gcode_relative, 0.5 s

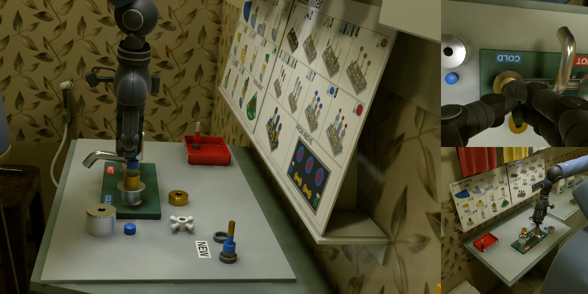R 541 -92 141, -5 13 -99, -28 95 14, 0, tips 0 -8 175, 15 -1 174, -15 13 179. Camera 816 -1072 510, -9 94 -33, 99 13 10

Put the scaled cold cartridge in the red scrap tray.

G91 G1 X-0.3 Y0.1 Z10.8
